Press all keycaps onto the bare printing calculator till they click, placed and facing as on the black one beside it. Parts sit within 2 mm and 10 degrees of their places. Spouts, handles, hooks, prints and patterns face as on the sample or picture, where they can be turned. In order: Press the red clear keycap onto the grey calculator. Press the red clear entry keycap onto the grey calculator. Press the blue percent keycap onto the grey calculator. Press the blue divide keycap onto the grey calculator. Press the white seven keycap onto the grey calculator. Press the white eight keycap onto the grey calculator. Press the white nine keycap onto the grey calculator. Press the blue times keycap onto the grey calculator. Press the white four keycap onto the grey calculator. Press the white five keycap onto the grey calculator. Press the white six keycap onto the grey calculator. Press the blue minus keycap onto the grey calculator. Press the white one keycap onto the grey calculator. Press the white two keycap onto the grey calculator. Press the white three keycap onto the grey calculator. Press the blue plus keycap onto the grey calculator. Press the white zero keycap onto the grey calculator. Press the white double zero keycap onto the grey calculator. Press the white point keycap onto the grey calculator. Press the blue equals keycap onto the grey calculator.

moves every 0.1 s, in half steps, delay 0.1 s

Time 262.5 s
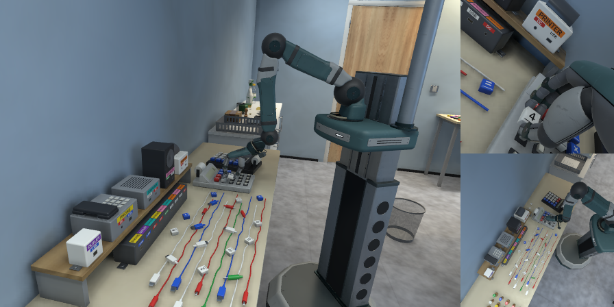C520 R507632546478598497404479519019t515528624i524561625m507562625e541499546

R501516506
hold
hold
hold
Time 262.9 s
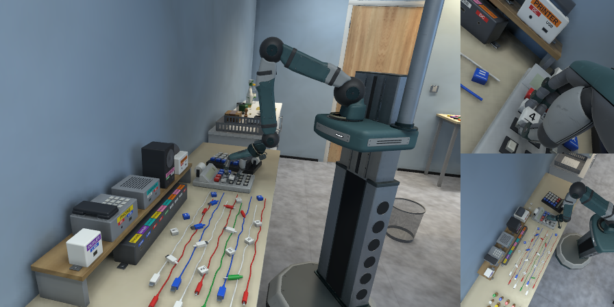C520 R508635547478598498404479519019t515528624i524561625m507562625e540501547

R498504500496504499500
R498506500492508501500
R500510500
R502514500
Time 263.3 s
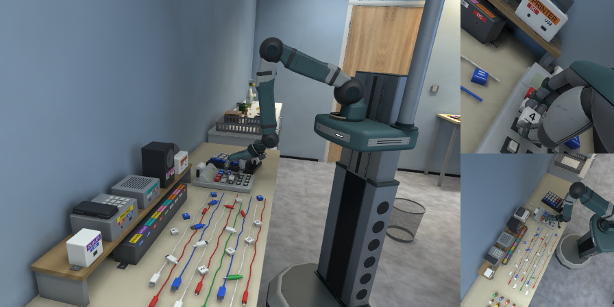C520 R507635547478597495405480523019t515528624i524561625m507562625e540503547

R500512500
R500508500
hold
hold
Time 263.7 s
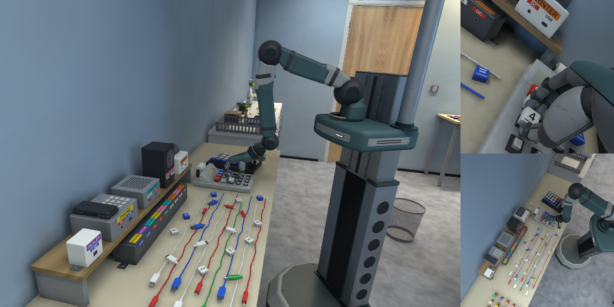C520 R508638547478597495405480523019t515528624i524561625m507562625e539505547

hold
R500500500500500502500t501505499i500497499m500498500
R500500500499500504500t501500500i500499500m500499500
R500500498501500506500t500498500i500502500m500502500
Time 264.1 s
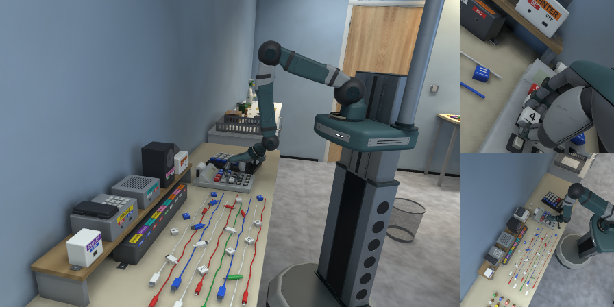C520 R508638547477597495405479523019t515528624i524562625m507562625e539505547

Rt500496500i500504500m500505500
R500496500t500493500i500511500m500511500
R502492500t500493500m500512500
R508490499503496492500t500497500m500511500
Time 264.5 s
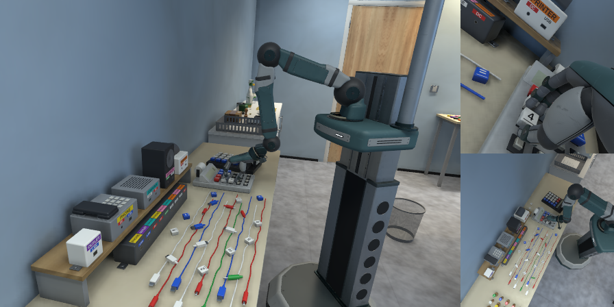C520 R508637547475597495406477523030t516523624i524568625m507568625e539505547

R515490496505492481500i500502500m500505500
R521490493507488469500t499499500m500499500
R521490495508484465500t499500500
R515498496506488475500
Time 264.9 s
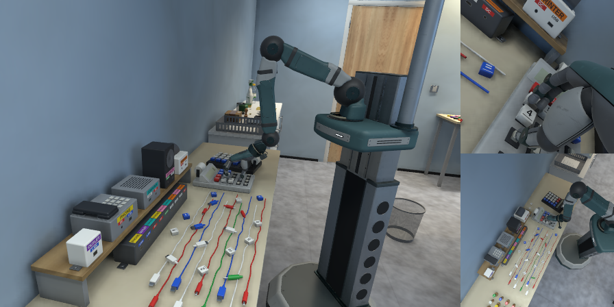C520 R512635546491600498402491516038t515521624i524573626m507574625e543496546

R506510499502494486500t500501500
R502522500
R502530500
R504534501m500500501
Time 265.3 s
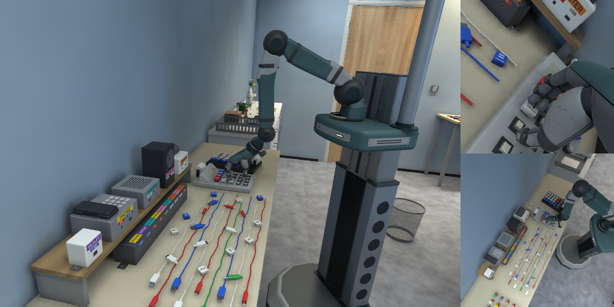C520 R513636546499600500401499512035t515521624i524571625m507572624e542496546

R506534501
R506534501i500503502
R508530501i500505502m500503502
R508518501m500504503
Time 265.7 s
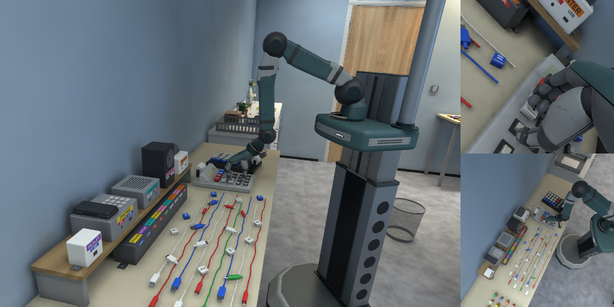C520 R512637546496600500401496512033t515521624i523569624m506570624e542497546

R508504501i501506502m500504503
R506494501i501506502
R504488501m500502502
R502488502i500499500
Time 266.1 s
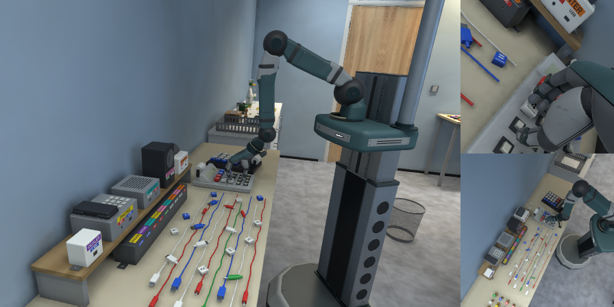C520 R513635545499600500401499511038t515521624i524575626m506574627e544494546

R500494502m500499499
Ri500497499m500498498
hold
R500498498t500494500i500505499m500505499
